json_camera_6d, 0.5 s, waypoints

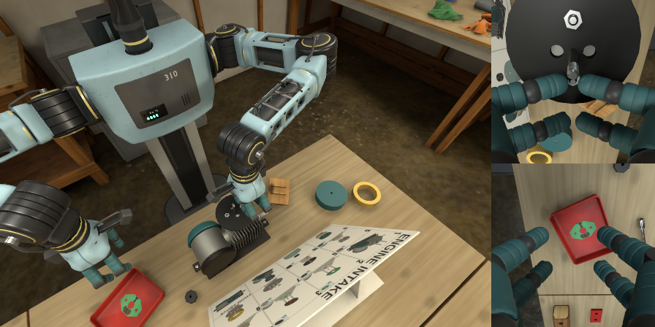R -274 200 510, 7 60 79, 54 64 -54, 41, tips 18 -29 131, 19 29 131, -19 28 131, -19 -29 131. L 7 101 610, 7 61 79, -54 -65 54, 7, tips 19 11 109, 19 -12 109, -19 -10 107, -19 10 108. Base. Camera 723, -7 -60 -79
{"right": {"position": [-0.274, 0.200, 0.510], "rotation": [0.837, -0.470, 0.281, 0.543, 0.645, -0.539], "gripper": 0.041, "thumb": [0.018, -0.029, 0.131], "index": [0.019, 0.029, 0.131], "middle": [-0.019, 0.028, 0.131], "ring": [-0.019, -0.029, 0.131]}, "left": {"position": [0.007, 0.101, 0.610], "rotation": [-0.841, 0.461, -0.284, -0.538, -0.647, 0.541], "gripper": 0.007, "thumb": [0.019, 0.011, 0.109], "index": [0.019, -0.012, 0.109], "middle": [-0.019, -0.010, 0.107], "ring": [-0.019, 0.010, 0.108]}, "base": [0.000, 0.000, 0.000]}

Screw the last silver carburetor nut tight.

{"right": {"position": [-0.275, 0.200, 0.510], "rotation": [0.840, -0.466, 0.277, 0.537, 0.645, -0.543], "gripper": 0.042, "thumb": [0.018, -0.029, 0.131], "index": [0.019, 0.029, 0.131], "middle": [-0.019, 0.029, 0.131], "ring": [-0.019, -0.029, 0.131]}, "left": {"position": [0.001, 0.096, 0.615], "rotation": [-0.453, 0.729, -0.514, -0.889, -0.326, 0.322], "gripper": 0.007, "thumb": [0.019, 0.011, 0.109], "index": [0.019, -0.012, 0.109], "middle": [-0.019, -0.011, 0.109], "ring": [-0.019, 0.011, 0.108]}, "base": [0.001, 0.000, 0.001]}
